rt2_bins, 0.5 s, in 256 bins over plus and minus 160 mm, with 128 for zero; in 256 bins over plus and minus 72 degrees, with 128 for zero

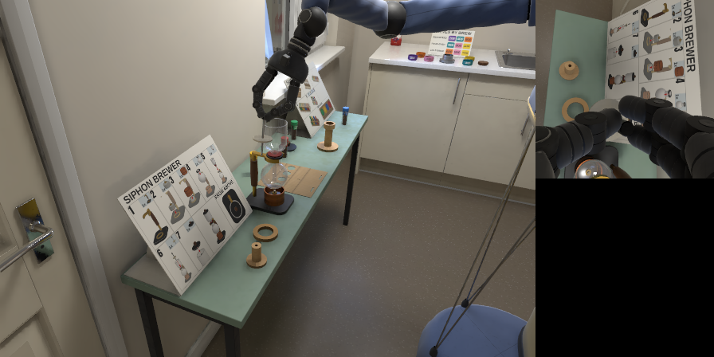R 846 306 397, 32 42 -85, 94 -4 34, 0, tips 0 -14 176, 15 4 175, -15 14 178. Base. Camera 423 1225 775, 36 -79 -50, -91 -41 0

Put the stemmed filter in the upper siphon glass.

0 142 53 176 124 130 132 255 128 128 128 128 128 128 128 128 128 128 128 128
